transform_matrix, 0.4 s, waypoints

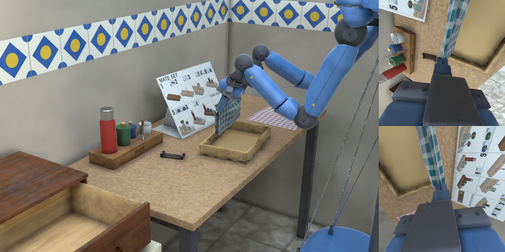R 575 95 201, 42 6 -91, 90 11 42, 2. L 551 309 202, 42 5 -91, -90 -10 -42, 2. Base. Camera -363 2011 866, 49 -79 -36, -85 -53 0
right matrix: -0.123 0.900 0.418 0.575 0.992 0.109 0.057 0.095 0.006 0.422 -0.907 0.201; gripper: 0.002
left matrix: 0.115 -0.899 0.422 0.551 -0.993 -0.105 0.047 0.309 0.002 -0.424 -0.906 0.202; gripper: 0.002
base: 0.000 0.000 0.000

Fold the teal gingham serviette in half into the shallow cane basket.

right matrix: -0.122 0.900 0.418 0.587 0.993 0.109 0.055 0.100 0.004 0.422 -0.907 0.185; gripper: 0.000
left matrix: 0.115 -0.899 0.421 0.562 -0.993 -0.105 0.048 0.314 0.001 -0.424 -0.906 0.185
